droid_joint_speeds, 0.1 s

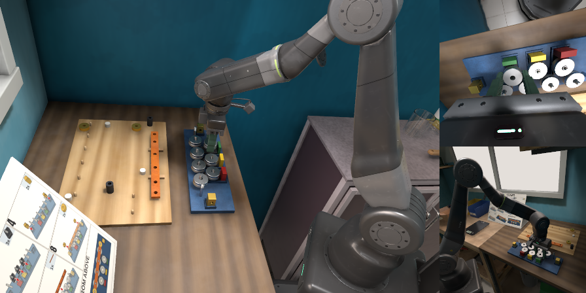R joints 9 39 88 0 53 -34, 532 -143 908, 0 0 -100, -42 91 0, 39. Torso joints 443. Base. Camera 335 555 1509, 18 -75 -64, -92 -36 17

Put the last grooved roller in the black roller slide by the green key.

[0.00, 0.07, 0.03, 0.00, -0.10, 0.00, 1.00, 0.000, 0.000, 0.000, 0.00]
